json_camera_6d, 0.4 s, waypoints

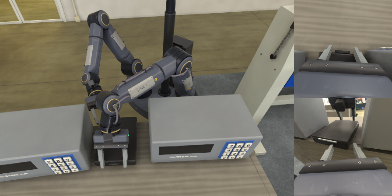R -183 90 840, 42 80 -43, -90 32 -29, 62. L -116 228 668, 3 96 28, -100 3 0, 68. Camera 680, -1 -69 -72
{"right": {"position": [-0.183, 0.090, 0.840], "rotation": [0.095, -0.511, -0.855, -0.903, 0.317, -0.290], "gripper": 0.062}, "left": {"position": [-0.116, 0.228, 0.668], "rotation": [0.012, 0.283, -0.959, -1.000, 0.029, -0.004], "gripper": 0.068}}

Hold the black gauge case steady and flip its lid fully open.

{"right": {"position": [-0.178, 0.096, 0.837], "rotation": [0.097, -0.511, -0.854, -0.904, 0.315, -0.291], "gripper": 0.062}, "left": {"position": [-0.115, 0.235, 0.671], "rotation": [0.013, 0.282, -0.959, -1.000, 0.027, -0.006], "gripper": 0.068}}
